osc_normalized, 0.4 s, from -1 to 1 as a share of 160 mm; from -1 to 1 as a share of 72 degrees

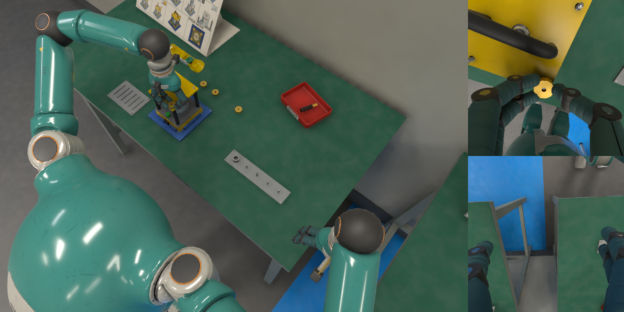R 322 -427 203, 1 1 -100, 0 100 1, 126, tips 0 -75 146, 12 74 147, -12 74 147. L 419 164 152, -1 1 -100, 29 -96 -1, 13, tips 0 15 144, 12 -15 145, -12 -15 146. Base. Camera 97 -376 968, 33 31 -89, 65 -76 -2

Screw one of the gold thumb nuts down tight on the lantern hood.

[0.000, 0.000, 0.000, 0.000, 0.000, 0.000, -1.00, 0.000, 0.000, 0.000, 0.000, 0.000, 0.000, 0.000, 0.000, 0.000, -0.008, 0.000, -0.005, 0.000, 0.001, -0.636, 1.00, 0.000, 0.028, 0.014, 0.000, -0.027, 0.008, 0.000, -0.025, 0.009, 0.000, 0.000, 0.000]
